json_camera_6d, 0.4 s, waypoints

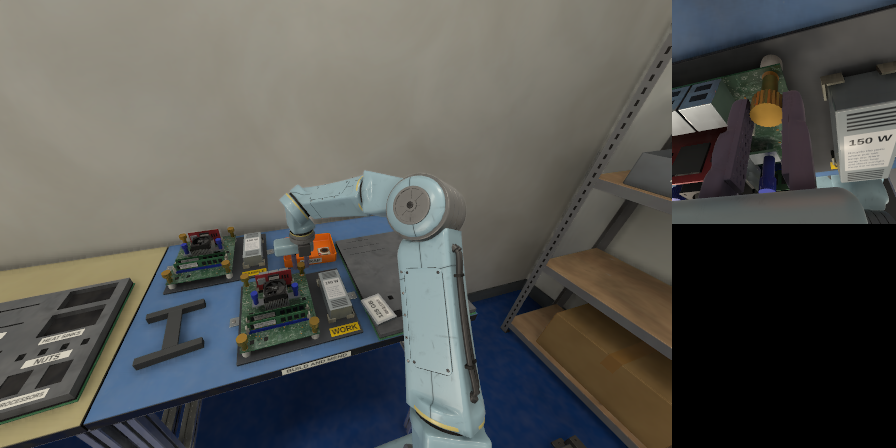R -92 115 714, 0 85 53, 97 -13 20, 22. Camera 527, 0 -85 -53
{"arm": {"position": [-0.092, 0.115, 0.714], "rotation": [-0.240, -0.514, 0.823, 0.971, -0.125, 0.205], "gripper": 0.022}}

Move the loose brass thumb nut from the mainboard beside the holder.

{"arm": {"position": [-0.089, 0.093, 0.698], "rotation": [-0.177, -0.520, 0.835, 0.984, -0.093, 0.151], "gripper": 0.015}}
